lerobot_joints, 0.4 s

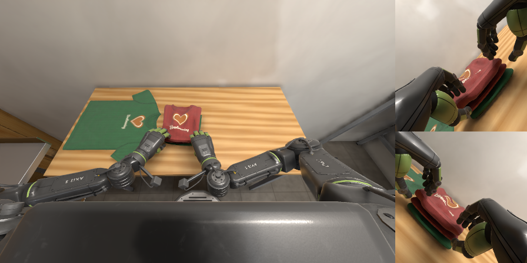R joints 48 26 -107 129 -33 -92 90, 350 13 81, 54 16 -83, 79 26 56, 30, tips 15 24 124, 21 69 125, 4 69 126, -13 69 122, -28 71 109. L joints 17 65 -69 137 -37 -47 80, 363 143 78, 53 -16 -83, -73 42 -54, 30, tips 15 -24 124, 21 -69 125, 4 -69 125, -12 -70 122, -27 -72 109. Torso joints 463. Base. Head 0 58. Camera 90 1 598, 53 0 -85, 0 -100 0
{"right_j1.pos": 47.5, "right_j2.pos": 26.2, "right_j3.pos": -106.6, "right_j4.pos": 129.4, "right_j5.pos": -32.7, "right_j6.pos": -91.5, "right_j7.pos": 89.7, "right_grip.pos": 31, "right_thumb_x.pos": 15.1, "right_thumb_y.pos": 24.4, "right_thumb_z.pos": 124.2, "right_index_x.pos": 20.9, "right_index_y.pos": 69.0, "right_index_z.pos": 125.1, "right_middle_x.pos": 4.2, "right_middle_y.pos": 68.8, "right_middle_z.pos": 125.6, "right_ring_x.pos": -12.8, "right_ring_y.pos": 69.1, "right_ring_z.pos": 121.8, "right_little_x.pos": -27.9, "right_little_y.pos": 71.4, "right_little_z.pos": 108.8, "left_j1.pos": 16.5, "left_j2.pos": 64.7, "left_j3.pos": -69.3, "left_j4.pos": 136.8, "left_j5.pos": -37.3, "left_j6.pos": -46.7, "left_j7.pos": 80.1, "left_grip.pos": 31, "left_thumb_x.pos": 15.4, "left_thumb_y.pos": -24.4, "left_thumb_z.pos": 124.5, "left_index_x.pos": 21.3, "left_index_y.pos": -68.6, "left_index_z.pos": 125.1, "left_middle_x.pos": 4.3, "left_middle_y.pos": -69.3, "left_middle_z.pos": 125.2, "left_ring_x.pos": -12.3, "left_ring_y.pos": -69.5, "left_ring_z.pos": 121.8, "left_little_x.pos": -27.1, "left_little_y.pos": -71.7, "left_little_z.pos": 109.4, "t1.pos": 463.3, "forward.pos": 0.0, "left.pos": 0.0, "turn_left.pos": 0.0, "pan.pos": 0.0, "tilt.pos": 58.0}

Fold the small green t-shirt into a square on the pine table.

{"right_j1.pos": 49.4, "right_j2.pos": 27.7, "right_j3.pos": -104.8, "right_j4.pos": 135.7, "right_j5.pos": -26.1, "right_j6.pos": -95.2, "right_j7.pos": 87.8, "right_grip.pos": 31, "right_thumb_x.pos": 15.0, "right_thumb_y.pos": 23.9, "right_thumb_z.pos": 123.9, "right_index_x.pos": 20.8, "right_index_y.pos": 68.9, "right_index_z.pos": 125.2, "right_middle_x.pos": 4.2, "right_middle_y.pos": 68.7, "right_middle_z.pos": 125.6, "right_ring_x.pos": -12.8, "right_ring_y.pos": 69.2, "right_ring_z.pos": 121.7, "right_little_x.pos": -27.8, "right_little_y.pos": 70.8, "right_little_z.pos": 109.4, "left_j1.pos": 17.7, "left_j2.pos": 68.4, "left_j3.pos": -69.0, "left_j4.pos": 142.6, "left_j5.pos": -30.2, "left_j6.pos": -51.0, "left_j7.pos": 77.2, "left_grip.pos": 31, "left_thumb_x.pos": 15.3, "left_thumb_y.pos": -24.5, "left_thumb_z.pos": 124.5, "left_index_x.pos": 21.3, "left_index_y.pos": -68.5, "left_index_z.pos": 125.1, "left_middle_x.pos": 4.5, "left_middle_y.pos": -69.6, "left_middle_z.pos": 124.9, "left_ring_x.pos": -12.3, "left_ring_y.pos": -69.6, "left_ring_z.pos": 121.8, "left_little_x.pos": -27.1, "left_little_y.pos": -71.8, "left_little_z.pos": 109.4, "t1.pos": 462.4, "forward.pos": 0.0, "left.pos": 0.0, "turn_left.pos": 0.0, "pan.pos": 0.0, "tilt.pos": 58.0}
